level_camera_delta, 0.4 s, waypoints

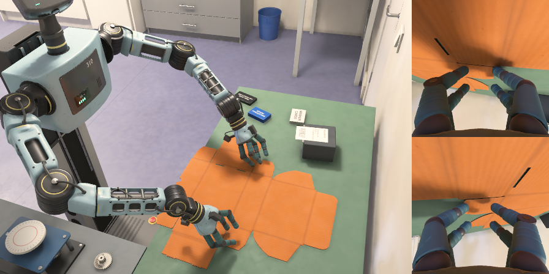R 5 939 631, 64 77 1, 22 -19 96, 36, tips 18 -27 130, 19 25 130, -19 25 130, -19 -25 130. L 128 940 951, 46 77 -44, 50 19 85, 39, tips 18 28 131, 19 -27 131, -19 -28 131, -19 28 131. Base. Camera 1770, -4 65 75, 100 7 0

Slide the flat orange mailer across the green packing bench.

R457502546503499509506t500496501i500503501m500503501r500497501 L455503553503499509502t501502501i500500500m500500500r500500500 B500499500
